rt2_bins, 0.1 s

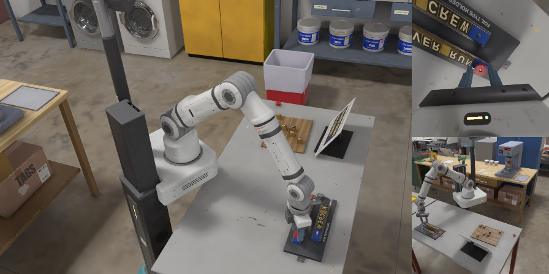R 163 -546 52, 0 -1 -100, -45 -89 1, 35. Base. Camera -589 -1168 1244, 44 66 -61, 79 -60 -9

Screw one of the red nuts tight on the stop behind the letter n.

0 128 128 128 128 128 169 174 128 128 128
